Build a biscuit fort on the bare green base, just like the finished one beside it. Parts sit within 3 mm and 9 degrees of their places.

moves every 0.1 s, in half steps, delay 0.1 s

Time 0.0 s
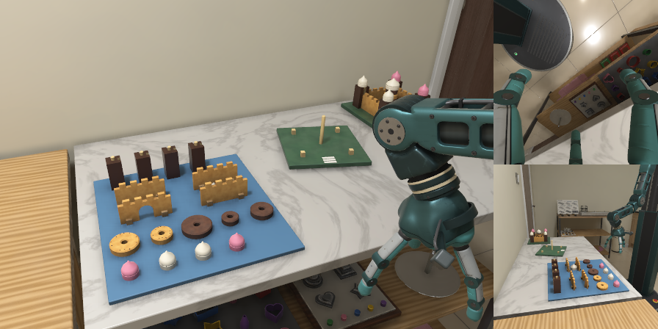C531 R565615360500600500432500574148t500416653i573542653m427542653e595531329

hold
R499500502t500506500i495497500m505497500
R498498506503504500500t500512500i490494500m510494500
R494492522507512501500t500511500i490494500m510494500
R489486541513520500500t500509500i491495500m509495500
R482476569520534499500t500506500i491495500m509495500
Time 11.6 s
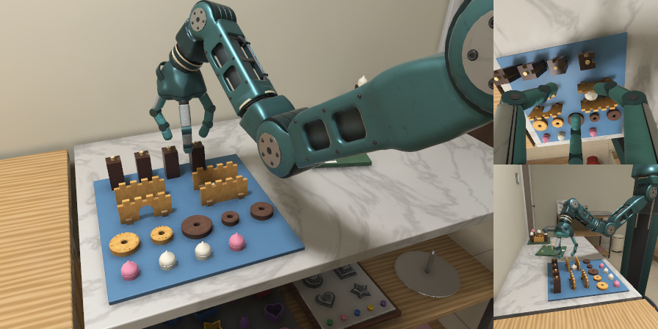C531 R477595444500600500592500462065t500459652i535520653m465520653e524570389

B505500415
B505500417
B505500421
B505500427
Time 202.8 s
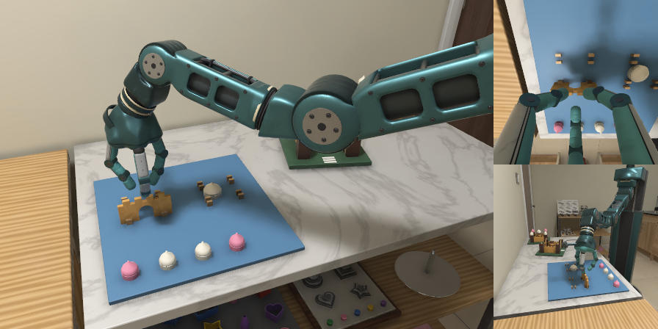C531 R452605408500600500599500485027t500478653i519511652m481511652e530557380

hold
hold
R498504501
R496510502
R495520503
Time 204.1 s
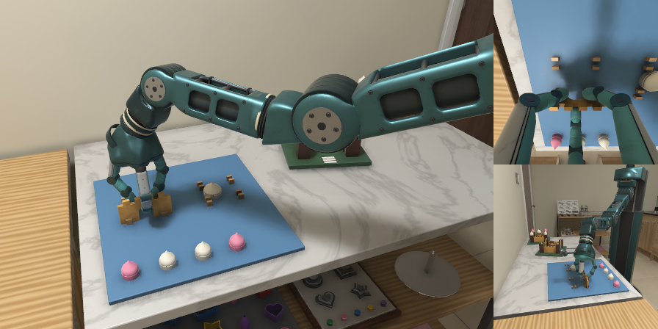C531 R452615409500600500599500485027t500478653i519511652m481511652e530557380

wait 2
Rt500506500i496498500m504498500
hold
Rt500506500i496498500m504498500
Rt500506500i496498500m504498500
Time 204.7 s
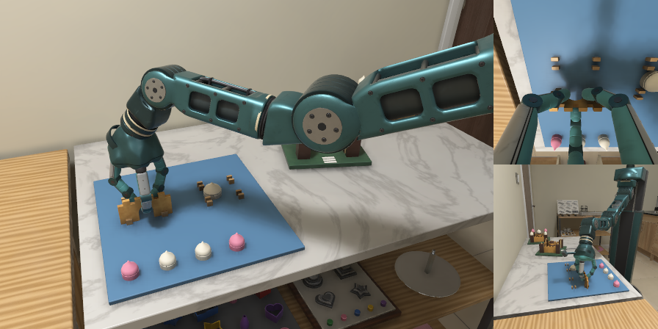C531 R452615409500600500599500485019t500483653i516509652m484509652e530557380

Rt500505500i496498500m504498500
Rt500506500i496498500m504498500
Ri496497500m501500500
Rt500500499i496497500
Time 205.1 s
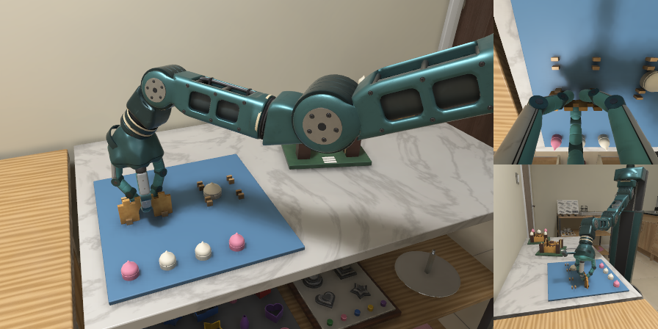C531 R452615409500600500599500485010t500489653i512507652m487508653e530557380

R500502500i496497500
Ri495497500
Ri495497500
Rt500501500i498499499m503498499
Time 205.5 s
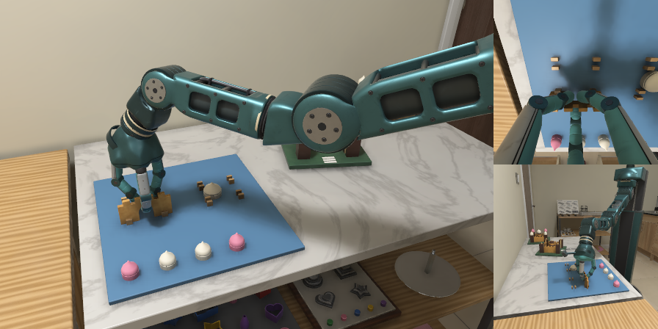C531 R452615409500600500599500485009t500488652i509505653m486508653e530557380

Rt500504498i494497495m507496496
Rt500507497i491495493m511494494
Rt500508496i489494492m512493493
Ri490494494
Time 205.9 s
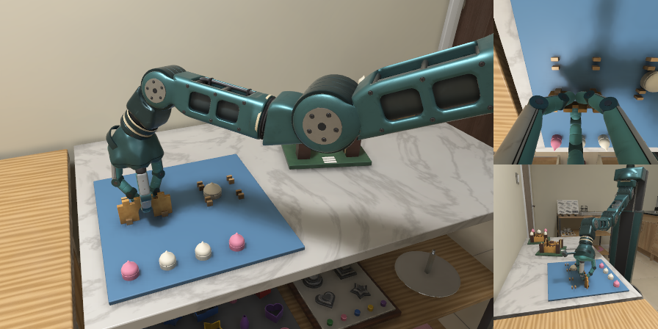C531 R452615409500600500599500485004t500491651i507504652m487508652e530557380

R500496500
R500492500
R500480500
R501462502
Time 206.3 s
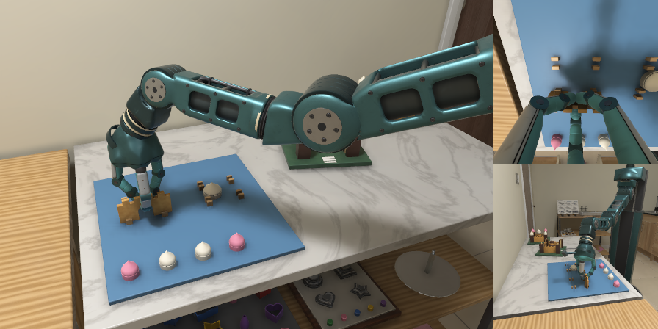C531 R452614409500600500599500485004t500492651i506504652m487508652e530557380

R505440506
R512422516500502500500
R528418535500504500500
R545422556500504500500
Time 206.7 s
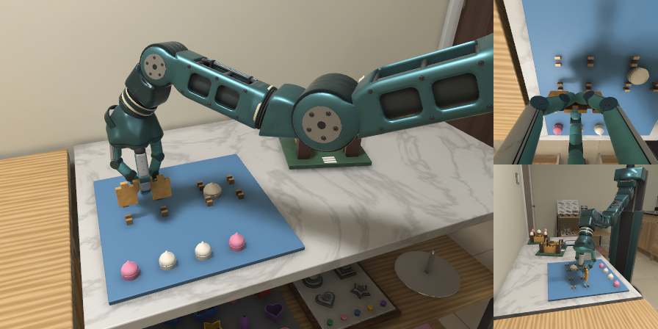C531 R453601411500600500599500484004t500492651i506504652m487508652e530556383

R565440575499506498500
R581460590499508498500
R594480595499508498500
R600492594500508500500
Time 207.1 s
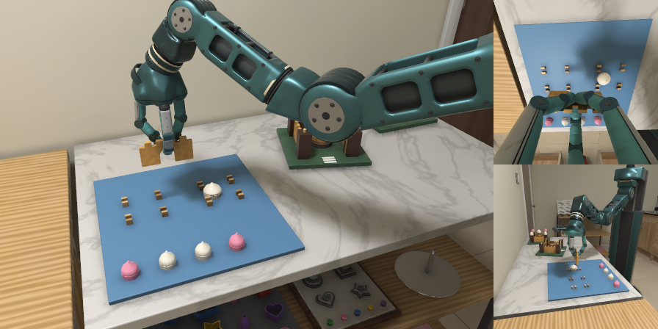C531 R465591424500600500598500480004t500492651i506504652m487508652e535557390

R602498589500510500500
R606500582499510498500
R609500574499510498500
R611500571500508500500
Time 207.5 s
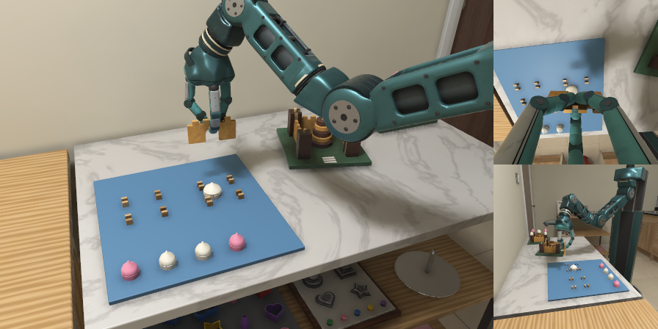C531 R488589445500600500596500473004t500492651i506504652m487508652e549564401

R612500564500508500500
R614500558501508497500
R615500551501510497500
R615500545500510500500
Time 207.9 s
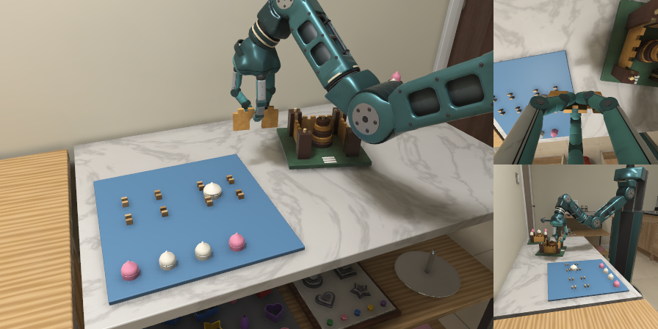C531 R512589458500600500595500467004t500492651i506504652m487508652e562569408

R616500540500510500500
R616500533499508498500
R608500526499508498500
R595500519499508498500
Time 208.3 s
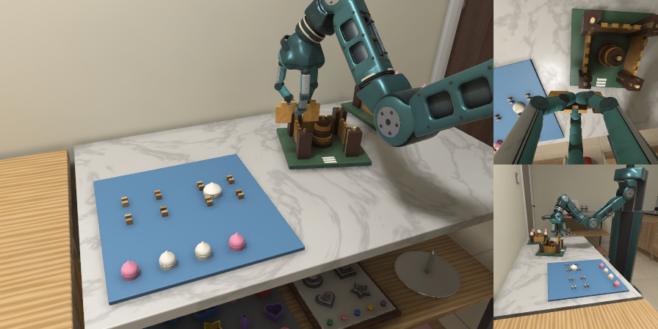C531 R535589465500600500592500461004t500492651i506504652m487508652e574573411

R574504511
R550510507500504500500
R529514504
R512516501
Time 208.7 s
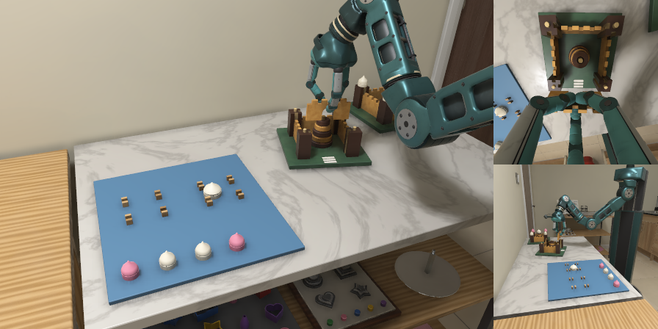C531 R549591468499600500591501458004t500492651i506504652m487508652e581575411

R503512501499500498500
hold
hold
hold
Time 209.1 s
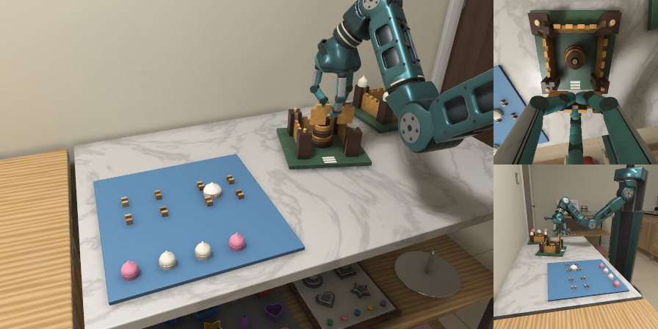C531 R550593468500600500591500458004t500492651i506504652m487508652e581576411

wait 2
R498504501496498502500
R499510503495496503500
R501516502494496501500
R501516502
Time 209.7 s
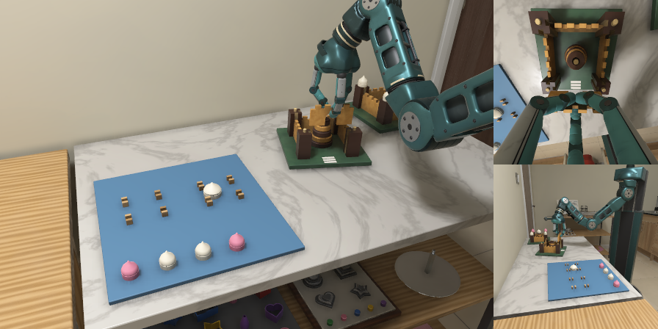C531 R550594468499600497591499459004t500492651i506504652m487508652e582575412

R500514500498500501500
R500510500
hold
hold
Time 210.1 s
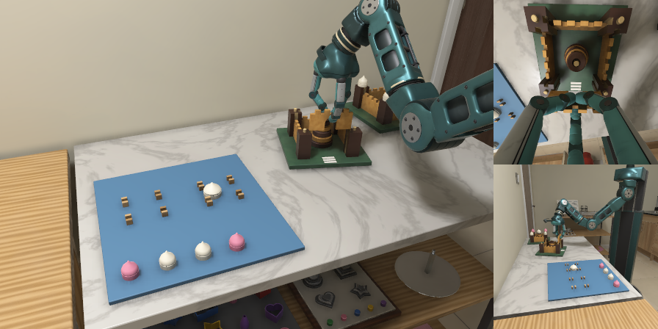C531 R550597468499600496591499460004t500492651i506504652m487508652e582576411

hold
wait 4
R499504498
R499508498
R500512500
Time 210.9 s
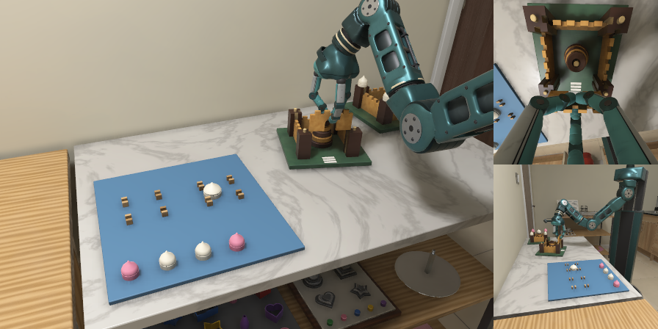C531 R550598468499600496591499460004t500492651i506504652m487508652e582577411

R500514500
R502520499
R502526499
R500532500
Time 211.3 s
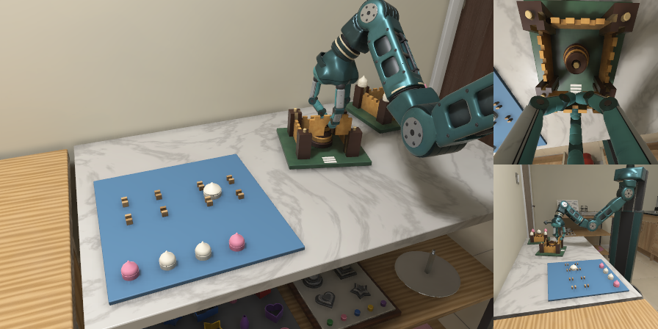C531 R550601468499600496592499460004t500492651i506504652m487508652e583578409

R500536500
R500536500
R500532500
R500528500
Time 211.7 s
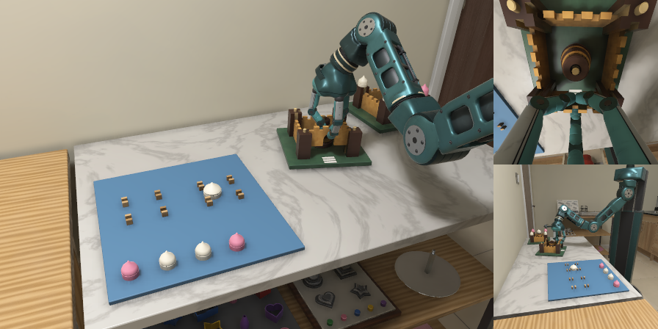C531 R550608468499600496591499460004t500492651i506504652m487508652e583580407

R499526498
R500520500
R500516500
R500512500
